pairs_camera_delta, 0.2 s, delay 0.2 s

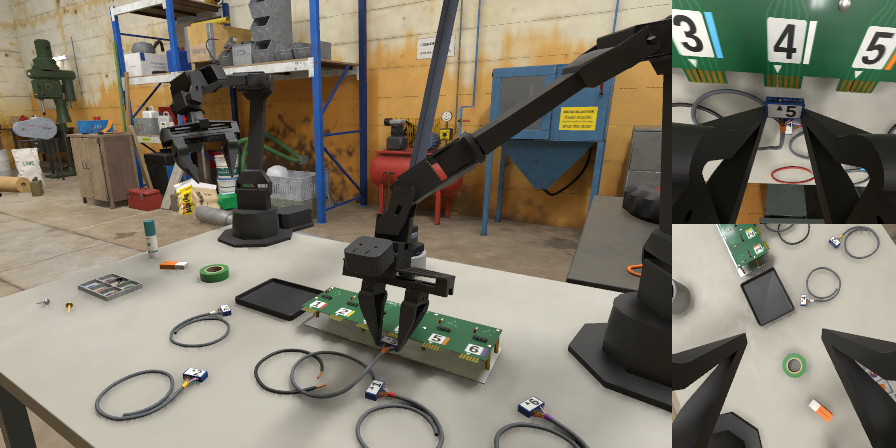R -240 -96 825, 33 93 -15, -83 22 -51, 66. L 72 159 571, -12 99 4, 84 12 -53, 29. Camera 357, -3 -96 -27

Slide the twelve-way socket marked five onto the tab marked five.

R: position x=+0 y=+0 z=+0 rotation rx=-0.1 ry=+0.0 rz=+0.0 | L: position x=+6 y=+2 z=-5 rotation rx=+0.0 ry=+0.4 rz=-0.1 grip=-10
